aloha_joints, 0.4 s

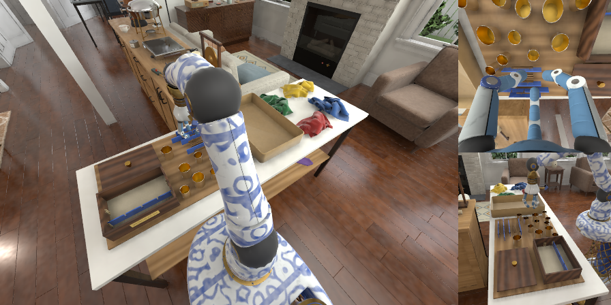R joints 5 26 -2 88 -1 65 -63, 551 -59 232, 1 -3 -100, 54 84 -2, 30, tips 0 -23 147, 20 12 147, -20 11 146. Torso joints 536. Base. Camera 4 108 755, 53 -35 -77, -55 -83 0
[0.082, 0.457, -0.030, 1.533, -0.018, 1.143, -1.099, 0.21, 0.000, -0.023, 0.147, 0.020, 0.012, 0.147, -0.020, 0.011, 0.146, 0.536, 0.000, 0.000, 0.000]

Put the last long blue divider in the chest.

[0.137, 0.487, -0.002, 1.523, 0.004, 1.127, -1.161, 0.21, 0.000, -0.023, 0.147, 0.020, 0.012, 0.146, -0.019, 0.012, 0.146, 0.537, 0.000, 0.000, 0.000]
